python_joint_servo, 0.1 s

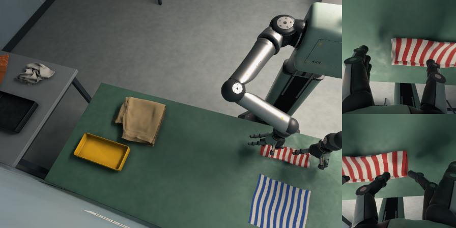R joints 81 27 -110 110 -71 -16 -98, 413 -105 65, 0 -1 -100, 0 -100 1, 39, tips 0 -29 145, 23 103 129, 0 27 147, -23 101 131. L joints 81 27 -110 110 -70 -16 -99, 411 104 64, -1 0 -100, -1 -100 0, 126, tips 0 75 145, 23 -75 147, 0 -73 147, -23 -75 146. Torso joints 823. Base. Camera 951 -360 1280, -41 -24 -88, -34 94 -10
right.servo_j([1.407, 0.469, -1.912, 1.917, -1.231, -0.281, -1.716])
right.gripper.move(0.039)
right.move_thumb(0.000, -0.029, 0.145)
right.move_index(0.023, 0.103, 0.129)
right.move_middle(0.000, 0.027, 0.147)
right.move_ring(-0.023, 0.101, 0.131)
left.servo_j([1.410, 0.467, -1.917, 1.915, -1.222, -0.271, -1.723])
left.gripper.move(0.126)
left.move_thumb(0.000, 0.075, 0.145)
left.move_index(0.023, -0.075, 0.147)
left.move_middle(0.000, -0.073, 0.147)
left.move_ring(-0.023, -0.075, 0.146)
torso.move(0.823)
base.move(0.000, 0.000, 0.000)

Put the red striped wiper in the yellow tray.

right.gripper.move(0.085)
right.move_thumb(0.000, -0.058, 0.149)
right.move_index(0.023, 0.087, 0.140)
right.move_middle(0.000, 0.054, 0.150)
right.move_ring(-0.023, 0.084, 0.142)
left.move_index(0.023, -0.074, 0.147)
left.move_ring(-0.023, -0.074, 0.147)
